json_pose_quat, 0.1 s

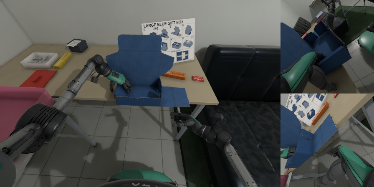R 410 -155 786, 10 99 -12, 88 -14 -46, 91, tips 15 -7 124, 21 97 127, 4 101 125, -12 101 121, -28 101 104. L 568 162 820, 3 6 -100, -2 100 6, 83, tips 15 2 125, 21 -96 125, 4 -97 125, -13 -96 121, -28 -97 106. Base. Head 3 45. Camera 116 5 1332, 65 4 -76, 6 -100 -1
{"right": {"position": [0.410, -0.155, 0.786], "rotation": [0.550, -0.657, -0.357, -0.373], "gripper": 0.091, "thumb": [0.015, -0.007, 0.124], "index": [0.021, 0.097, 0.127], "middle": [0.004, 0.101, 0.125], "ring": [-0.012, 0.101, 0.121], "little": [-0.028, 0.101, 0.104]}, "left": {"position": [0.568, 0.162, 0.820], "rotation": [0.016, -0.008, 0.999, 0.030], "gripper": 0.083, "thumb": [0.015, 0.002, 0.125], "index": [0.021, -0.096, 0.125], "middle": [0.004, -0.097, 0.125], "ring": [-0.013, -0.096, 0.121], "little": [-0.028, -0.097, 0.106]}, "base": [0.000, 0.000, 0.000], "head": [0.061, 0.779]}

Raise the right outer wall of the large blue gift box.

{"right": {"position": [0.443, -0.153, 0.787], "rotation": [0.549, -0.659, -0.356, -0.372], "gripper": 0.092, "thumb": [0.015, -0.007, 0.125], "index": [0.021, 0.101, 0.125]}, "left": {"position": [0.567, 0.164, 0.811], "rotation": [0.010, -0.010, 0.999, 0.043], "gripper": 0.084, "index": [0.022, -0.095, 0.125], "middle": [0.003, -0.099, 0.126], "little": [-0.028, -0.098, 0.106]}}
